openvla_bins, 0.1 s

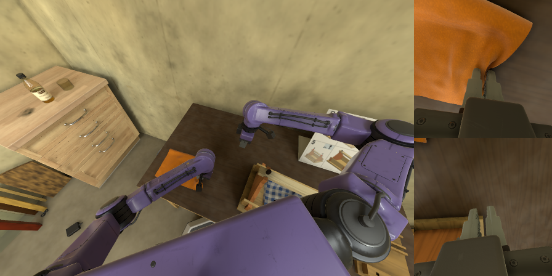R 175 27 667, 0 57 82, 37 -76 53, 14. L -34 200 714, -12 53 84, 93 34 -9, 9. Base. Head -17 55. Camera 712, 0 -58 -82

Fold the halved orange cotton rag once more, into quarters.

128 128 128 128 128 128 37 127 128 128 129 128 128 12 128 128 128 128 128
